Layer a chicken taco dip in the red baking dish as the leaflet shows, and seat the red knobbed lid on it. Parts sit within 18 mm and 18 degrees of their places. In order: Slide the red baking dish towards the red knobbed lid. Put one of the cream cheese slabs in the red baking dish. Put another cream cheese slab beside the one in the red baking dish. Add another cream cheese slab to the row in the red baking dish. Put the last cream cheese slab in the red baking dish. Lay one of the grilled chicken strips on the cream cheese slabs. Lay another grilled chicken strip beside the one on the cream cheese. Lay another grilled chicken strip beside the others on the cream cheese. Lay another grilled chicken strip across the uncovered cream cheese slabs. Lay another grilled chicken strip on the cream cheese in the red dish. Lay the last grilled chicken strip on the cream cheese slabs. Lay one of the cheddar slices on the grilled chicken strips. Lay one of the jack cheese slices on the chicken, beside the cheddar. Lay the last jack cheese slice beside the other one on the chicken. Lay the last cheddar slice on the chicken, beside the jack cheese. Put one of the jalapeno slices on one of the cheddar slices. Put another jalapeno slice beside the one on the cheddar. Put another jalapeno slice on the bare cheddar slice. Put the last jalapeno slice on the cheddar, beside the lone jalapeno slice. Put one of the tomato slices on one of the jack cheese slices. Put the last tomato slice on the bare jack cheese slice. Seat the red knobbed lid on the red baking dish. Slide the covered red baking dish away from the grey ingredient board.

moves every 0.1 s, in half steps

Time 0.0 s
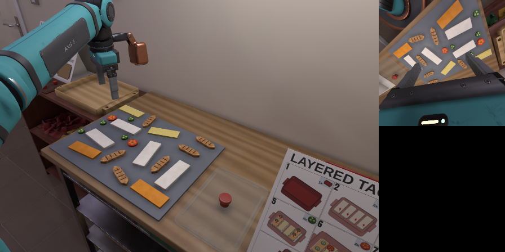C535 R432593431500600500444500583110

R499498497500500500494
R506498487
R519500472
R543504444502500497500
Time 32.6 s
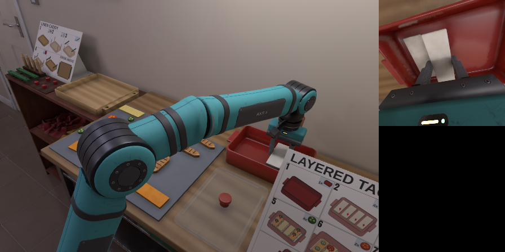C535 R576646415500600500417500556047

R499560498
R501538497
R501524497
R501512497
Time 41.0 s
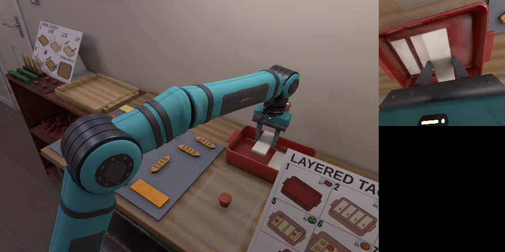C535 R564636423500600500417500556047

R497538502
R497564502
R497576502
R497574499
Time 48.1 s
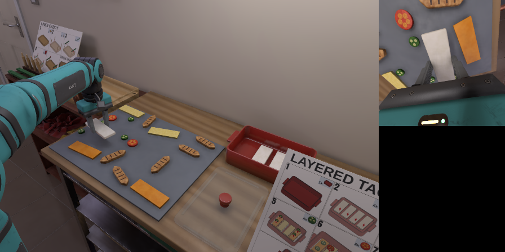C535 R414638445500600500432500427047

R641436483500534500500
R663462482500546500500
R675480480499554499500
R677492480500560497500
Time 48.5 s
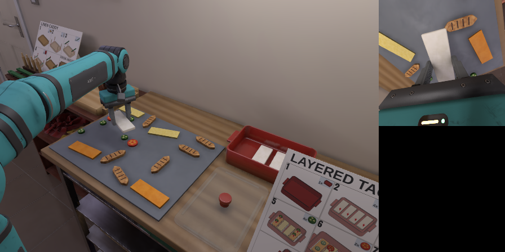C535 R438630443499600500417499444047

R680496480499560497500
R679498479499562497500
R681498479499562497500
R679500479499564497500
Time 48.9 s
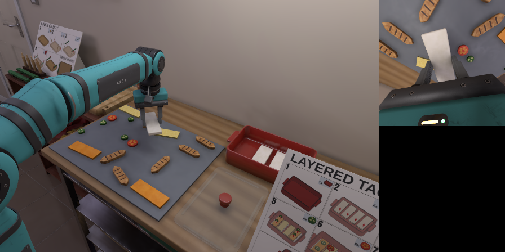C535 R466630440499600500403499475047

R679498478501562498500
R680500479500562498500
R680498480500562498500
R682500479500562498500
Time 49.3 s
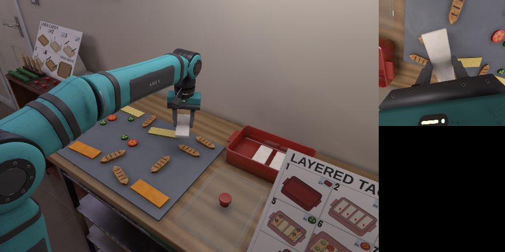C535 R495630437499600500400499509047

R681500479500562498500
R679500479500562498500
R679502480499556498500
R678504479499546496500
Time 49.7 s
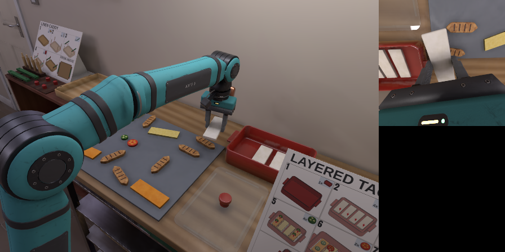C535 R524630434499600501409499542047

R663512482499534498500
R642518484499522498500
R600524488
R563526490
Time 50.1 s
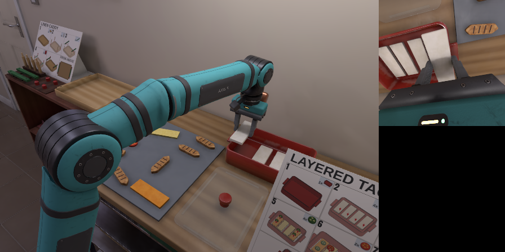C535 R548632432499600500417499556047

R530522494
R512516497
hold
R500504500
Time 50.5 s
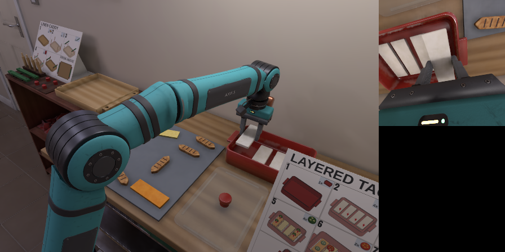C535 R552636431500600500417500556047

hold
hold
hold
R499518498
R498538501
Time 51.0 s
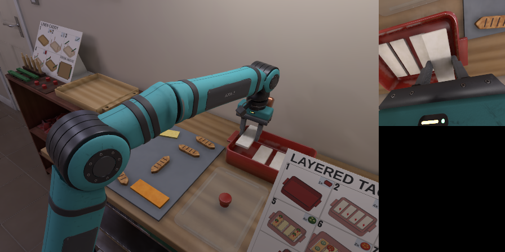C535 R552637432500600500417500556047

R498564501
R500576500
R499574498
R499560498
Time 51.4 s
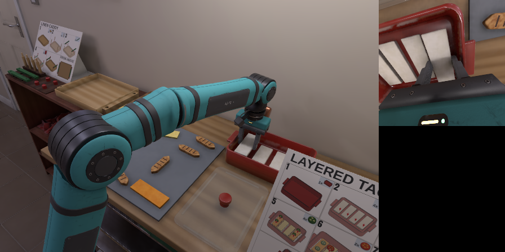C535 R552648432500600500417500556047

R499540498
R498524497
R499512498
hold
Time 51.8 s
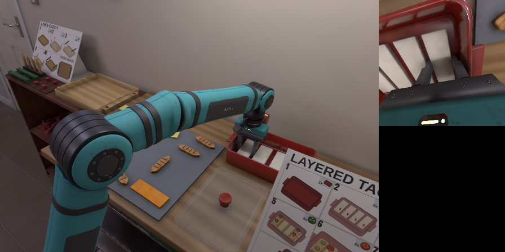C535 R552654432500600500417500556047

hold
R499498498
hold
hold
R499498498500500500510
R499498498500500500505
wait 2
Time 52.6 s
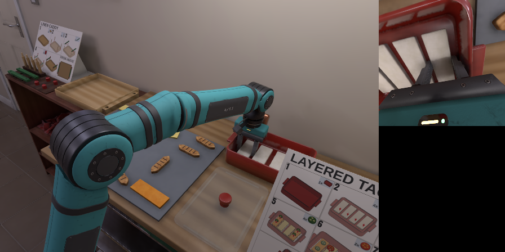C535 R552654432500600500417500556049

hold
hold
R499486498
R499468498
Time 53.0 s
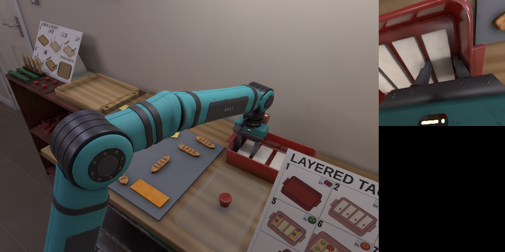C535 R552653432500600500417500556052

R499436498
R499404498
R487390495
R463396489
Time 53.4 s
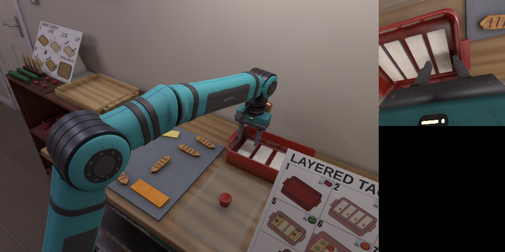C535 R551640432500600500417500556052

R428420479
R388448467
R359474460500502500500
R343492456
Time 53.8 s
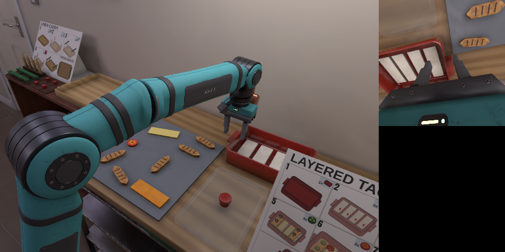C535 R534632427500600500417500556052

R339502455500502500492
R339506455
R337508454
R337508454
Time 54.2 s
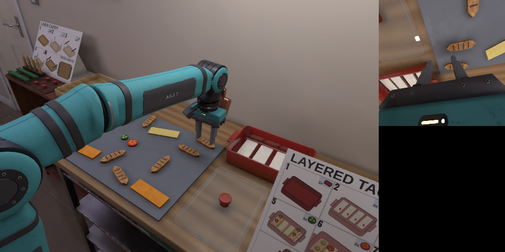C535 R508633420501600500418501557044

R337512454
R339516453
R352524459
R375532463
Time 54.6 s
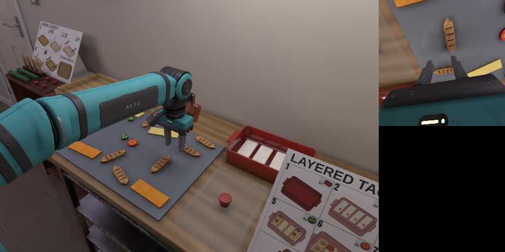C535 R483636413501600500418501557044

R407536471
R441534482
R470526492
R488520496
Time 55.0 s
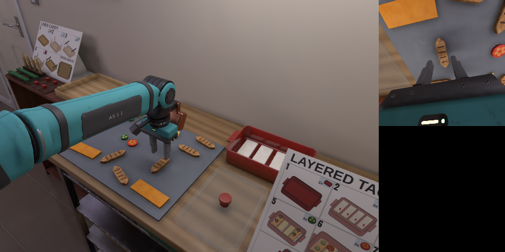C535 R473641411500600500418500557044

hold
hold
hold
hold
R499516498
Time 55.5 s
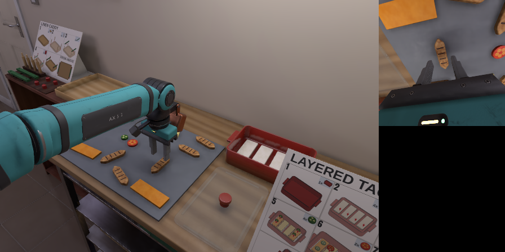C535 R473643410500600500418500557044

R499532498
R500550500
R500554500
R499546498
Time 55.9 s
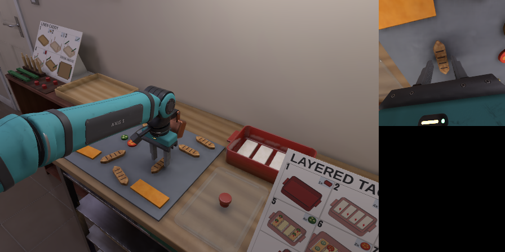C535 R473650411500600500418500557044

R499532498
R499516498
R499506498500500500479
hold
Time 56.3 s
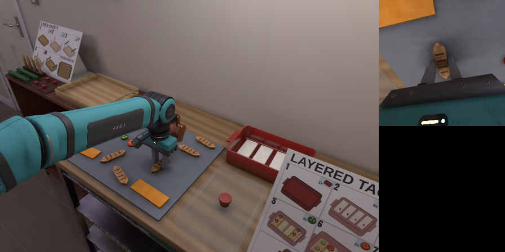C535 R473654411500600500418500557027

hold
hold
R499494498
R499476498
R500450500
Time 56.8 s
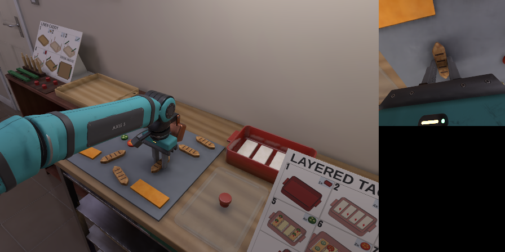C535 R473652411500600500418500557026

R510414500502502499500
R527390501500506500500
R568390504500520500500
R611408508500534500500
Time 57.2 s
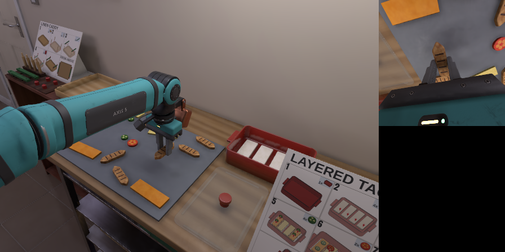C535 R479636411500600500421500561026

R647440511500554500500
R669464511500568500500
R679482511499578499500
R682492512498582499500
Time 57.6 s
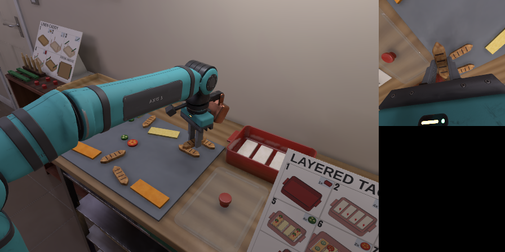C535 R505630414499600500448499586026

R683498511498584499500
R684500511499586497500
R684500511499586497500
R683500511500584498500
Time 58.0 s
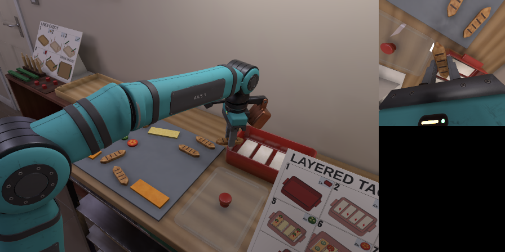C535 R535630416499600500493500600026

R684500514500584498500
R684500512500584498500
R684500513500580498500
R681504511500572500500
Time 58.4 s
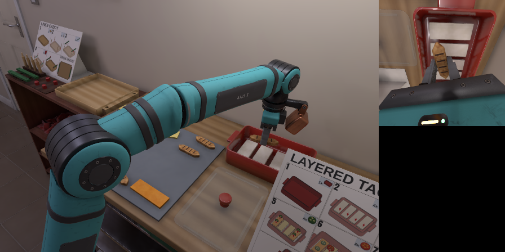C535 R564630418500600500538500593026

R667512512500554500500
R646520510500536500500
R607526507499520498500
R566526504
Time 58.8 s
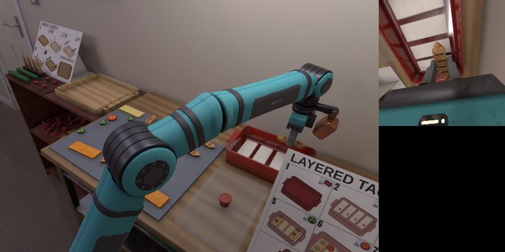C535 R586633420499600500556500583026

R532522501
R512514499
hold
hold
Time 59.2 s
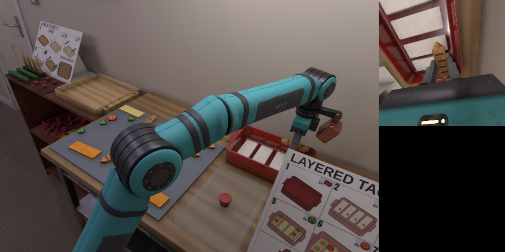C535 R589636420500600500556500583026

hold
R497498499
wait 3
R498514501
R497532502
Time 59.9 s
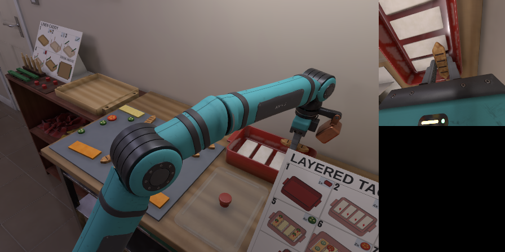C535 R589637420500600500556500583026

R497554502
R497564499
R497560499
R497548499
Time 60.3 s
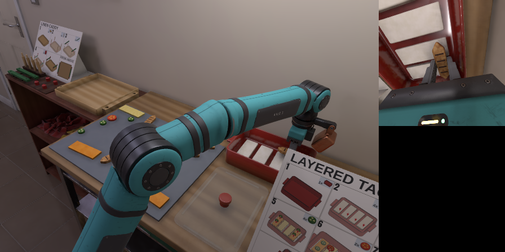C535 R589647420500600500556500583026

R497532499
R497520499
R499510498
hold
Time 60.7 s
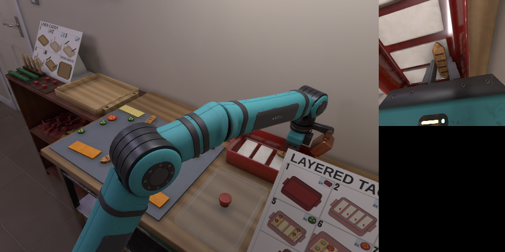C535 R589651420500600500556500583026

hold
hold
R499498498500500500510
R499498498500500500507
hold
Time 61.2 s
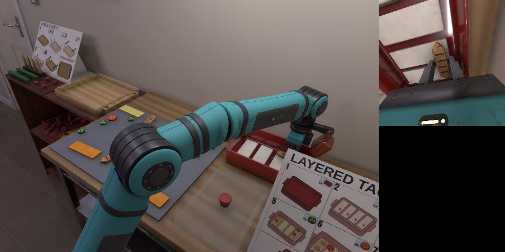C535 R589651420500600500556500583034

hold
R497492499
R497476499
R497452499
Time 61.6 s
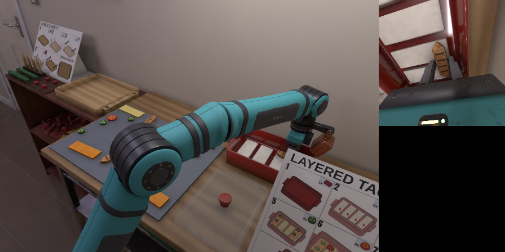C535 R589650420500600500556500583033

R496420501
R488398501
R453404503
R412422506
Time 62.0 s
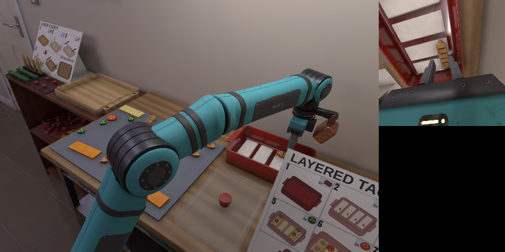C535 R585636421500600500556500583033

R370452511
R343474515500502500511
R330494517
R326502515500502500500
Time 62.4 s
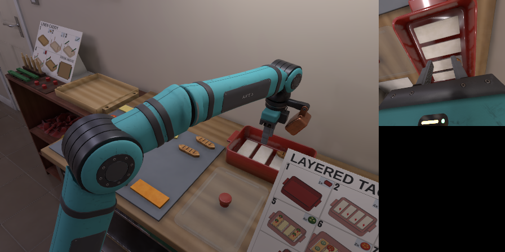C535 R561632423500600500557500582044

R326506516500502500500
R325508514
R323508516501502502500
R325508515501504502500
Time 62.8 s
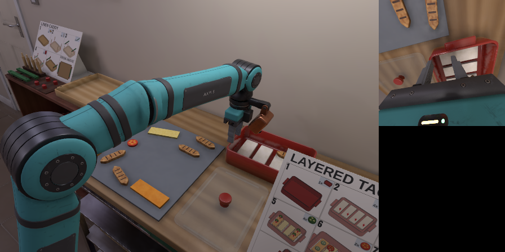C535 R537633426501600500558500582044

R325510516
R330516516
R345526514
R369534511
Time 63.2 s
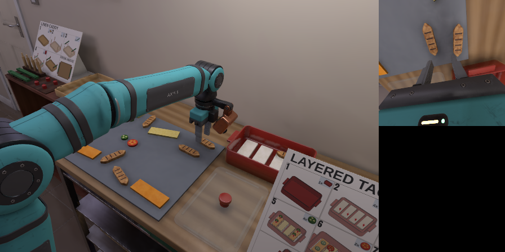C535 R507636429501600500559500581044

R410536506
R448532503
R476524500
R492516499
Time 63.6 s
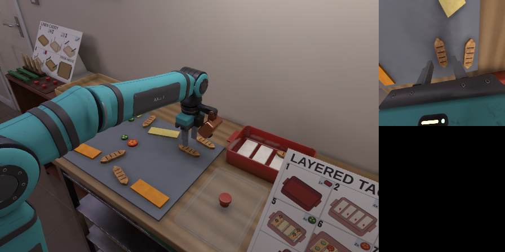C535 R498642430500600500559500581044

hold
R499502498
hold
hold
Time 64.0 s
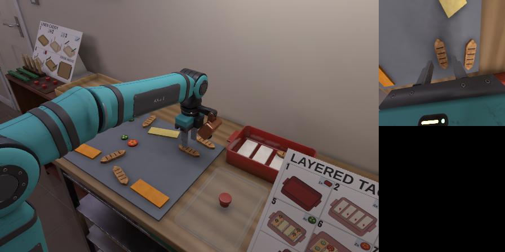C535 R497643430500600500559500581044

hold
R500514497
R500530497
R499548498
R499554498
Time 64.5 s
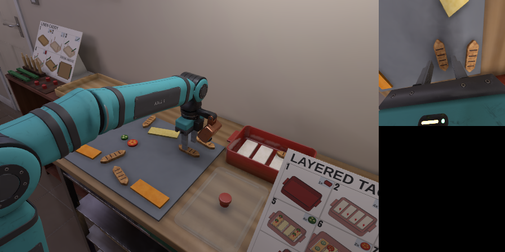C535 R498647430500600500559500581044

R499546498
R499532498
hold
R498504497500500500479
